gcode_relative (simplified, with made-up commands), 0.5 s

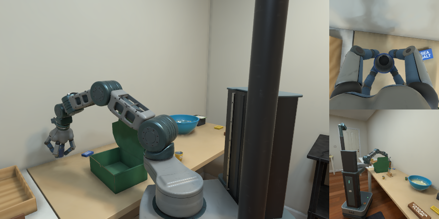R 587 -536 86, 30 -31 -90, -95 -4 -30, 41, tips 0 -30 156, 30 0 157, 0 30 157, -30 0 157. Base. Camera 174 499 504, -14 -97 -20, -99 14 0

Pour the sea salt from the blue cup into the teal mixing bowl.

G91 G1 X-7.0 Y15.3 Z20.7 A0.0 B0.0 C0.0 S26.5
